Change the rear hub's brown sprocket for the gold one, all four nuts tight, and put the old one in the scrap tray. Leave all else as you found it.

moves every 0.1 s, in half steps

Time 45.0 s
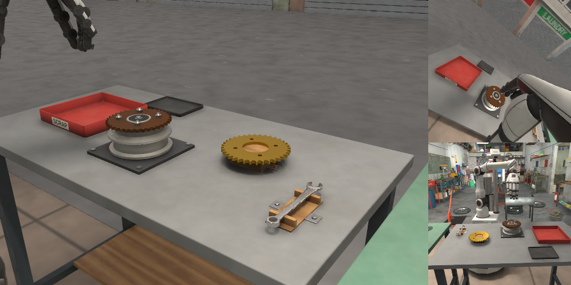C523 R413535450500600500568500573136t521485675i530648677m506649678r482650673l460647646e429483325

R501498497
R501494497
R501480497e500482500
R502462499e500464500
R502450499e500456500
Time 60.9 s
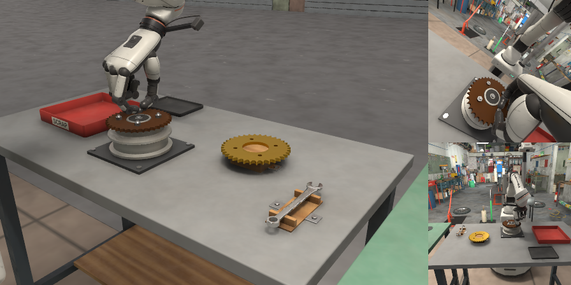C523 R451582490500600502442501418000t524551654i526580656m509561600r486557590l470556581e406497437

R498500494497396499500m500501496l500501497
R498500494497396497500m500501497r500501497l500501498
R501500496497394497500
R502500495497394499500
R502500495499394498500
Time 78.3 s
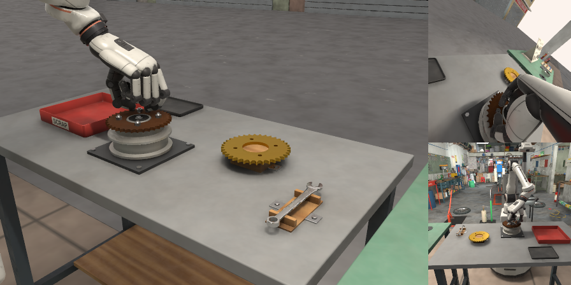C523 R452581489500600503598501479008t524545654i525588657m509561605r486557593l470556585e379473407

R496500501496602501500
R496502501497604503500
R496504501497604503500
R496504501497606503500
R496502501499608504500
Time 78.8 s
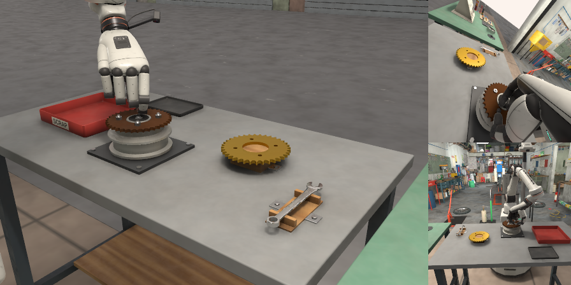C523 R451581490502600501536500407008t524545654i525588657m509561605r486557593l470556585e392486431

R498500501501606504500
R498500501501606504500
R499502503501604504500
R501500502501604504500
R502498499501592504500
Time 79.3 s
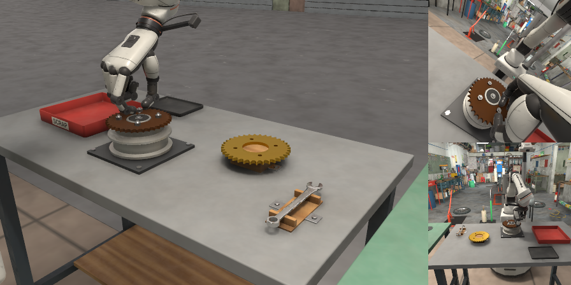C523 R451582491502600500433501426008t524545654i525588657m509561605r486557593l470556585e408498437

R502498499503570503500
R500498500503544503500
R497496499503520501500
R499496498
hold
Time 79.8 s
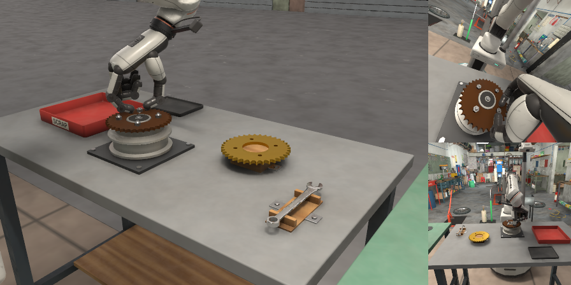C523 R451582491501600499410500456008t524545654i525588657m509561605r486557593l470556585e411498434

R499498498503500501500
hold
hold
hold
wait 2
R499502498t500505500i500495500
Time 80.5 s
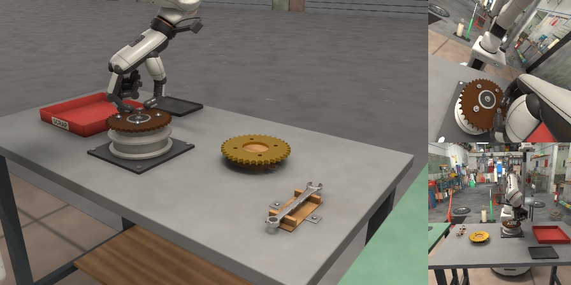C523 R451582491500600500410500456008t524545654i525588657m509561605r486557593l470556585e411498434

R499502498500498500500
Ri501494500
R499500498t500503500i501495500
R499500498500498500500i501494499
R499500498500496500500t500497500i500498500
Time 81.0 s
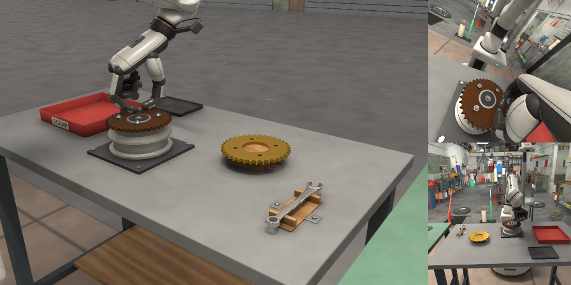C523 R451582491500600500411500455000t524550655i526581657m509561605r486557593l470556585e411498434

R499500498500484500500t500500499i500498499m500500499
R499500498500466500500t500503498i500497498m500500496r500500497l500500497
R499500496502438499500t501506498i501495497m500499495r500500496l501500496
R499500496500414500500m500500495r500500496
R500498494499400498500i501494498m500500495r500500496l501501496
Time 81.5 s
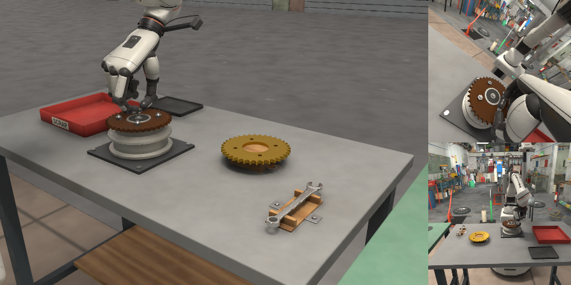C523 R451582491500600502447501415000t525551653i526580656m509561600r486557589l470556581e407498437

R500500494497392499500m500500495r500500496
R500498494497390497500m500500496r500501496l501501497
R501500496499392496500m500500496r500501496l500501497
R502500495499392498500m500500496r499501496l500501497
R502500495499390498500m500500496r499501496l500501497
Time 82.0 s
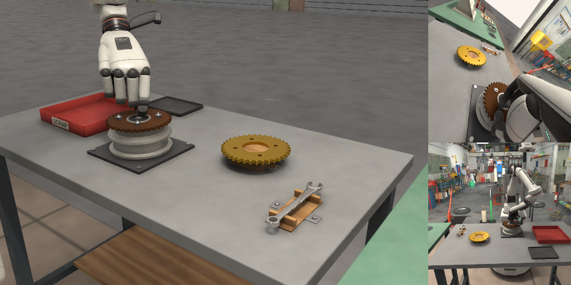C523 R451582489499600501545501411000t524551654i526579656m509561593r486558583l470558575e391485430

R503498497499394498500m500501497r499501497l500501497
R503498497499392498500
R503500497501396497500t501505498m500502498r500502498l500501498
R501498497501398497500
R502498499502404499500
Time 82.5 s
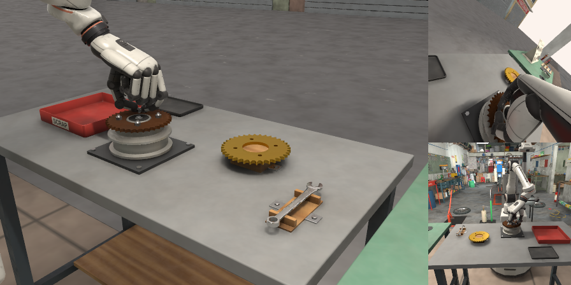C523 R452582489499600499599501490000t524550654i526579656m509563589r486560580l469559572e379473406

R502500499504406499500
R501500497504420499500
R499500498504432499500
R499500498504444499500
R499500498502456499500
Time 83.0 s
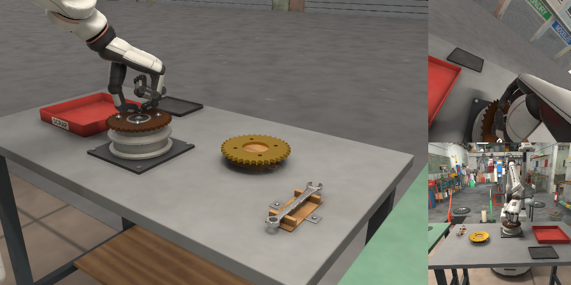C523 R452582490500600500584500554000t524551653i526580657m509564589r486560580l469559572e374470393

R499500498503464501500
R499500498503468501500
R499500498502470499500
R499500498502472499500
R499500498503474501500
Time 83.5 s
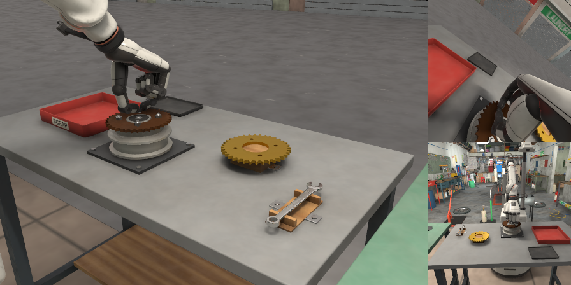C523 R453582490501600500565499576000t524551653i526580657m509564589r486560580l469559572e374470392

R499500498503476501500
R499500498501474502500
R499500498501470502500
R499500498503468501500
R499500498503464501500
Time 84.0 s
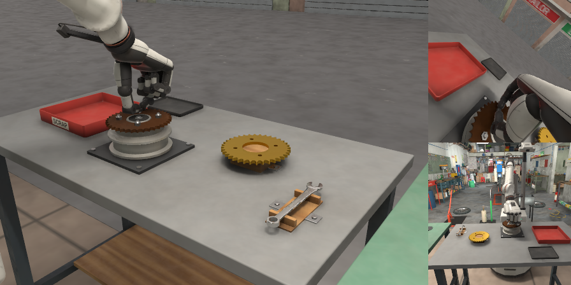C523 R453582490501600500544500590000t525551653i526580657m509564589r486560580l469559572e377471393

R500500500501458502500
R500500500501452502500
R500500500503444501500
R498500501503436501500
R498500501501426502500
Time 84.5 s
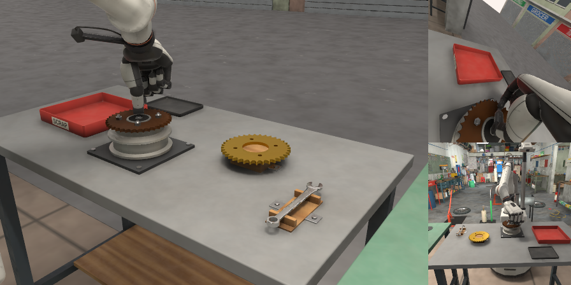C523 R453582490502600500489500599000t524551654i526579657m509564589r486560580l469559572e386473399

R498500501499418503500
R498500501499412504500
R498500501499408504500
R498500501499420504500
R499500498499442503500
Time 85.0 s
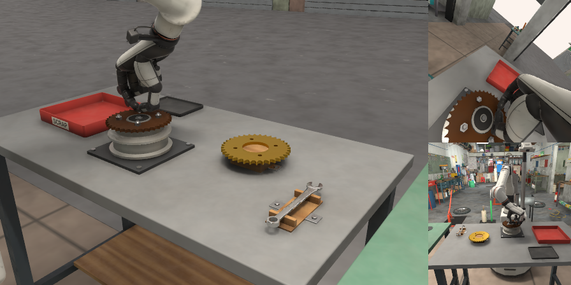C523 R452582491501600501423500563000t525551654i526579657m509564589r486560580l469559572e403481412

R499500498499468503500
hold
R499500498499498503500
hold
Rt500503499r499501499
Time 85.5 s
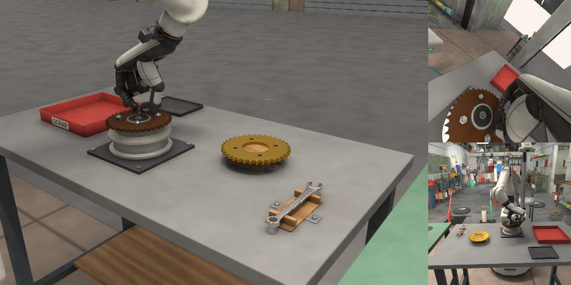C523 R452582491500600501417500556000t525551654i526579657m509564589r486560580l469559572e406484415

Rt500501500i500498499r500501500
R499498498t500499500i500501500r500499500
R501496497500502500500r500499500
Rt500498500i500502500
R499498498t500497500i500502500
R499498498500502500500t500495500i499505499m500500501r500500501l500500501
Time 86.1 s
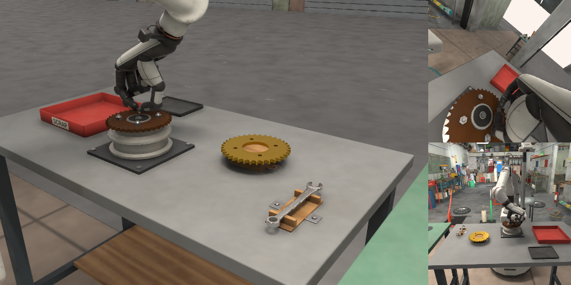C523 R452582491500600501417500556003t524548654i526582657m509564589r486560580l469559572e406484415

R499498498500518500500t500497500i499506499m500499507r500499503l500499502
R499498498500538500500t500499501i499505500m500499508r500498508l501497507
R501498496500564500500t500500501m500500508r500499506l501498505
R501496496502586499500m500500508r500499504l501498508
R501496496503594497500m500499507r500500503l501499506
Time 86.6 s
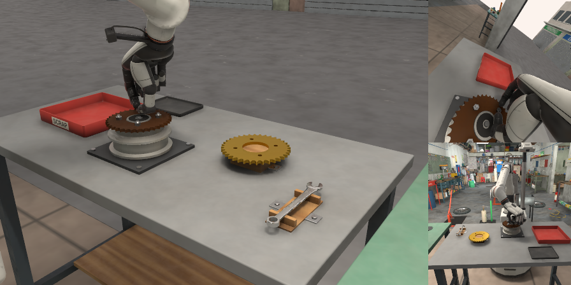C523 R453582491499600499460500591008t524546655i525588657m509562601r486558587l469556581e398478407

R501496496503592497500i500499500l501499505
R499496496503582497500m500500503r500500503
R498496494501574497500r500500503
R498496494501564497500r500500503l500500501
R497496497501556496500r500500503
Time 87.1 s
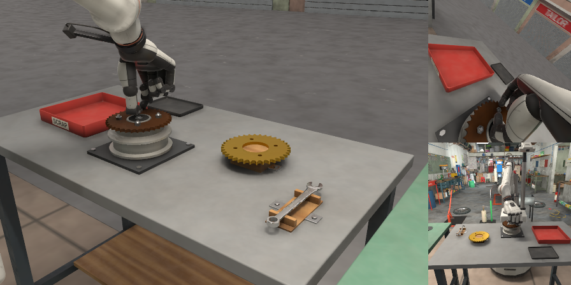C523 R453582490499600500529500596008t524546655i525588657m509562605r486558592l470555584e381471396

R497496499501548496500
R497496499501540497500
R499498498501534497500
R499498498499532498500
R497498499499528498500
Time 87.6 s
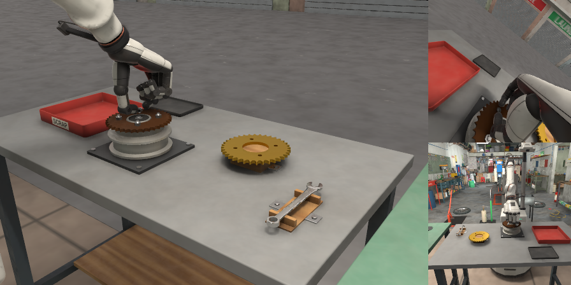C523 R453581490499600501559500581008t524546655i525588657m509562605r486557594l469555585e375470392

R497498499499528498500
R499498498499528498500
R497498499499530498500
R497498499497534499500
R499498498497536499500
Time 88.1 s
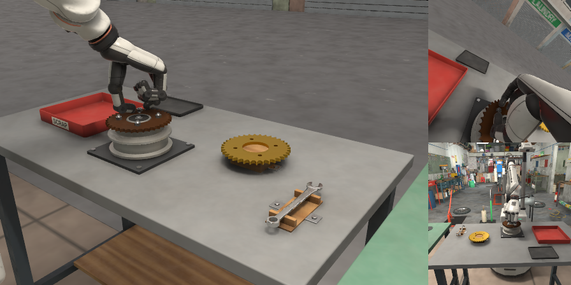C523 R452581490499600501582500558008t524546655i525588657m509562605r486557594l469555585e373470391

R499500498499544498500
R499500498499550498500
R499498498497564499500
R497498499498580501500
R496500499498592501500
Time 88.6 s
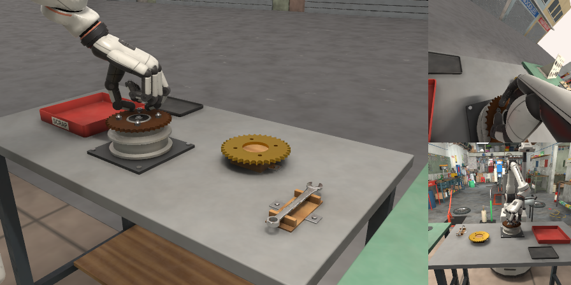C523 R452581489500600502600500501007t524546655i525588657m509562605r486557594l469555585e375471398

R496500499497596499500
R496500499496598499500
R496502499496600501500
R496504501497604503500
R494502502498606505500
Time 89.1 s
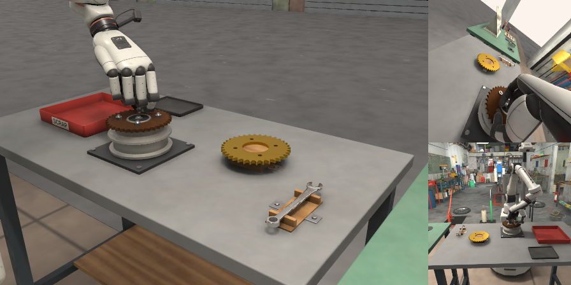C523 R451581490502600502558501418007t524546655i525588657m509562605r486557594l469555585e385479422

R494502502498608505500
R496502501499606504500
R498504501499604504500
R498502501499606504500
R499502503501606504500
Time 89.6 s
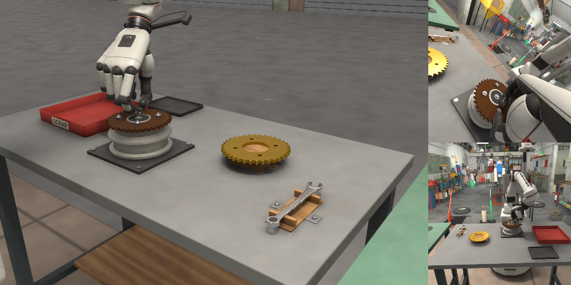C523 R451581490502600500460501408007t524546655i525588657m509562605r486557594l469555585e401494437

R501500502501604504500
R500498500503596503500
R500498500503574503500
R500498500503550503500
R498498501505524502500
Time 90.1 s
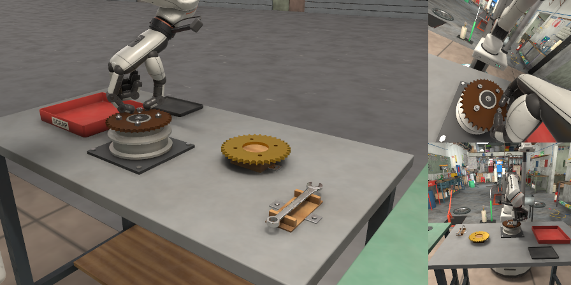C523 R451582491501600499411500455007t524546655i525588657m509562605r486557594l469555585e411498435

hold
hold
hold
R499500498t500503500i500496500
R499502498t500505500i501495500
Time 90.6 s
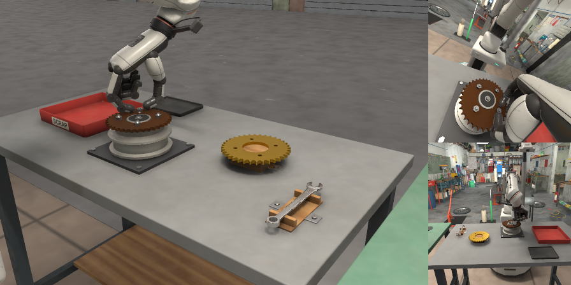C523 R451582491500600500410501455005t524547655i525586657m509562605r486557594l469555585e411498434

R499502498500498500500i501495500
Rt500503500i501495500
R499498498t500498500i500495500
R499498498500496500500i500495500
R499498498500484500500t500501499i500499499
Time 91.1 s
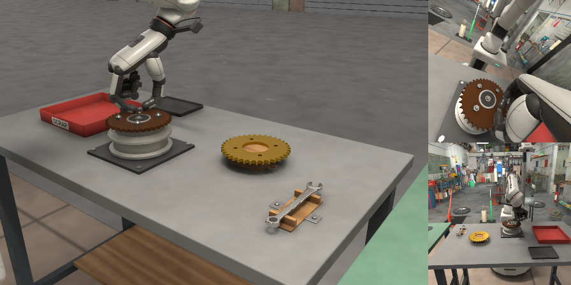C523 R451582491500600500412500452001t524548655i526580658m509562605r486557594l469555585e411498434

R499500498500466500500t501504498i501497497m500500497r500500497l501500497
R501500496500438500500t501506497i501495496m500499495r500500496l501501496
R499500496500414500500t500505498r500500496
R499498496499400498500t500505499i501494498m500500495r500500496l501501496
R498498494499394498500m500500495r500500496
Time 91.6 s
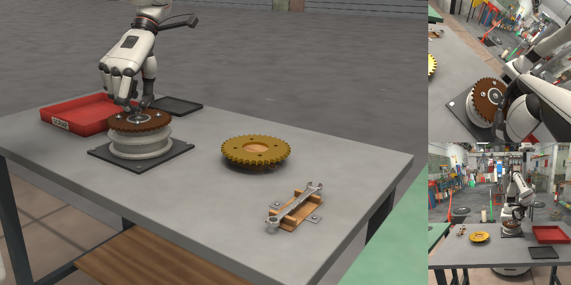C523 R451582490500600502466502406000t524551653i526580656m509561599r486557588l470557580e404496437

R500498494497392499500r500500496l501501497
R501498496497392497500m500500496r500501496l500501497
R501498496499390496500m500500496r499501496l500501497
R501498496499390498500
R502498495499392498500m500501496r499501496l500501497
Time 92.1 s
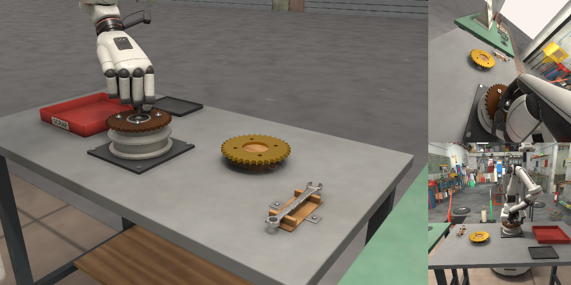C523 R451582490499600501563501422000t524551654i526580657m510561592r486558583l470558575e388482426

R502498495499394498500
R503498497501396497500
R501500497501398497500m500502499r500502499l500501499
R501500497502402499500
R501498497504406499500
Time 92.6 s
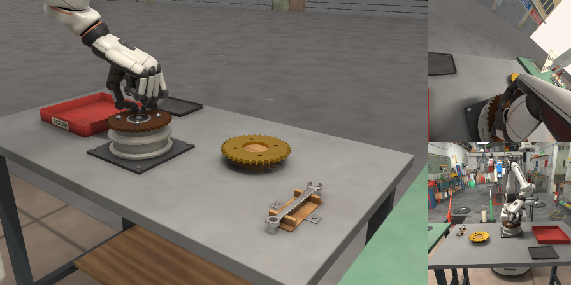C523 R452582489499600499600501507000t524551654i526579656m510564589r486560580l469560573e377472402

R501498497504418499500
R499500498504432499500
R499500498504444499500
R501500497502456499500
R501500497503462501500
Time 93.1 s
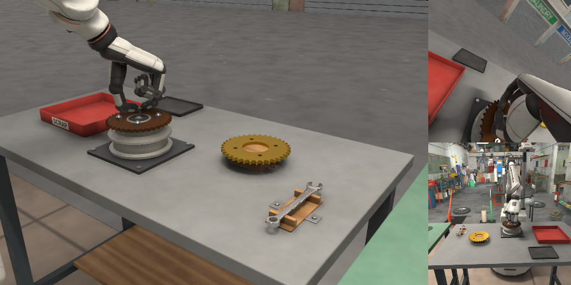C523 R452582490500600499580500559000t524551654i526580657m510564589r486560580l469560573e374470392

R501500497503466501500
R501500497502470499500
R499500498502474499500
R499500498503474501500
R499500498503474501500
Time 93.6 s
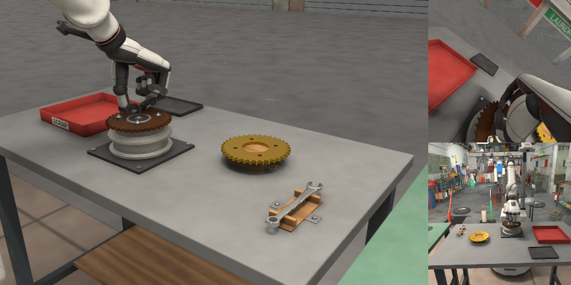C523 R453581490501600500563500578000t524551654i526580657m510564589r486560580l469560573e374470392

R499500498503472501500
R501500497501470502500
R499500498501468502500
R500500500503464501500
R500500500503458501500
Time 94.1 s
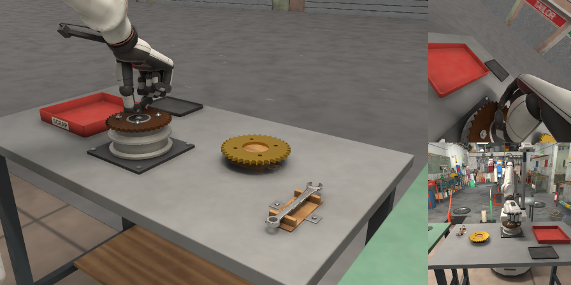C523 R453581490501600500534500594000t524551654i526580657m510564589r486560580l469560573e378471394

R500500500503452501500
R500500500501444502500
R500500500501434502500
R500500500501426502500
R500500500501418502500
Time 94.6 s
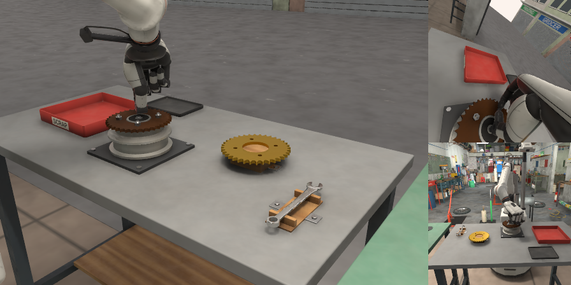C523 R453581491502600500474500597000t524551654i526580657m510564589r486560580l469560573e389474401

R498500501501412502500t502504498r500501499
R498500501499408504500
R498500501499422504500
R498500501499442503500
R499500498497466503500
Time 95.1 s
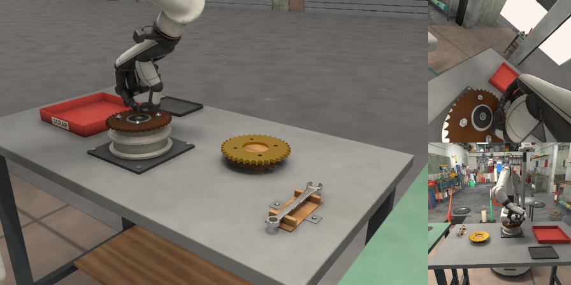C523 R452582491502600502418500557000t525551654i526580657m510564589r486561579l469560572e405483414

R499500498497488503500
hold
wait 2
R499498498t500504498i500496498
R499496498t500502499i500498499
R499496498500502500500t500499500i500501500
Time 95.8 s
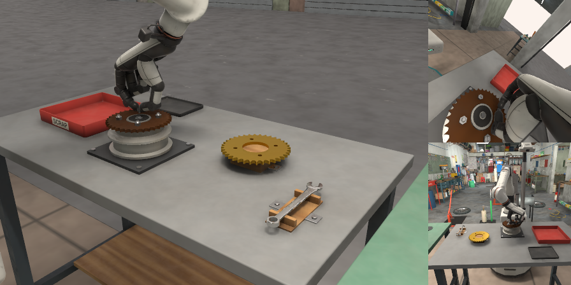C523 R452581491500600500417500556000t525551654i526580657m510564589r486561579l469560572e406484415

hold
Rt500498500i500502500
R501498497500504500500t500497500i500502500
R501498497500522500500t500495500i499505500m500500501r500500501l500500501
R501498497502544499500t500497501i499506500m500499507r500499502l500500504
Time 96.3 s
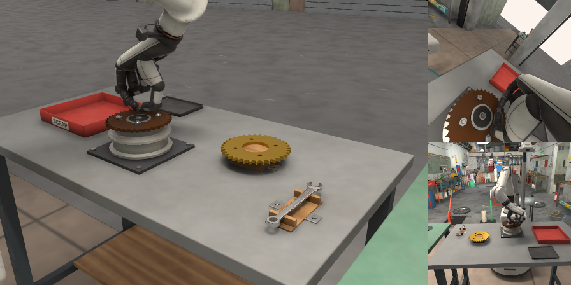C523 R452581491500600500422500562005t525547654i526583657m510564590r486561579l469560573e405483414

R501498496502570499500m500497511r500497509l501497507
R501498496502592499500m499498511r500498506l502495506
R499496496504598499500t499500500m499500508r500496506l501497506
R498496494504594499500m500500503r500498505l501498504
R498496494503582497500m500500503l500501504
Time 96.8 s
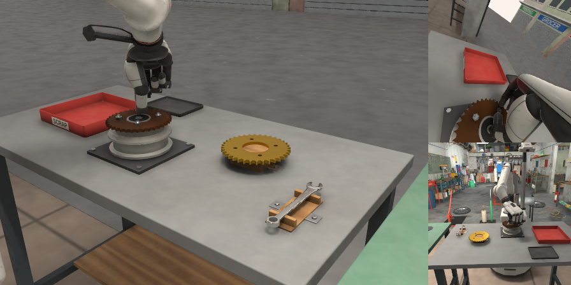C523 R453581490498600500490500599008t524546655i525588657m509562603r486556589l469555582e389474401

R499496496502572495500r500500503l501500503
R499496496502558495500m500500502r500501502
R499498496502550495500r500501502
R499498496501544497500
R497496499501538497500
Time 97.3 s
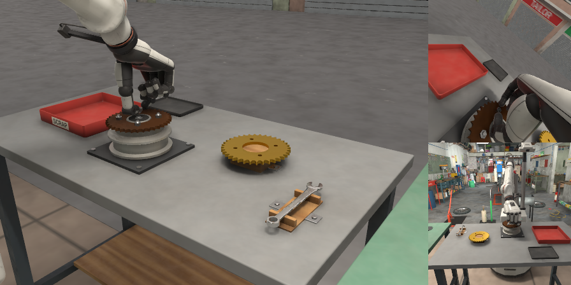C523 R453581490499600502544499590008t524546655i525588657m509561605r486557593l470555585e377471393

R497496499501534497500
R497498499499530498500
R497498499499528498500
R497498499499526498500
R499498498499526498500
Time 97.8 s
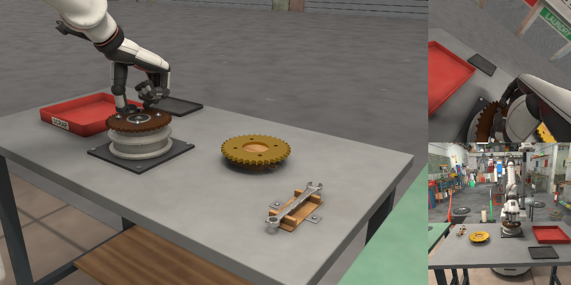C523 R452581490500600502566498575008t524546655i525588657m509561605r486557593l470555585e373470391

R500498500499528498500
R499500498499532498500
R497498499499536498500
R497498499499542498500
R499498498497550499500
